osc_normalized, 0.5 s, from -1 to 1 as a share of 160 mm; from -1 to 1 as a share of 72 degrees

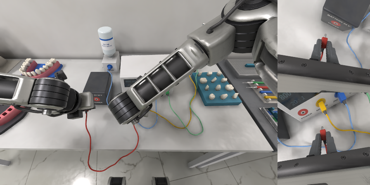R 380 11 75, 56 -10 -82, -18 -98 0, 14. L 359 206 95, 41 9 -91, 21 -98 0, 14. Base. Head 0 50. Camera 117 0 481, 64 0 -77, 0 -100 0

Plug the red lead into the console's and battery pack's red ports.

[0.194, 0.194, -0.094, -0.003, 0.001, 0.173, 1.00, 0.075, -0.092, -0.191, -0.001, 0.000, -0.149, 1.00, 0.000, 0.000, 0.000, 0.000, 0.000]
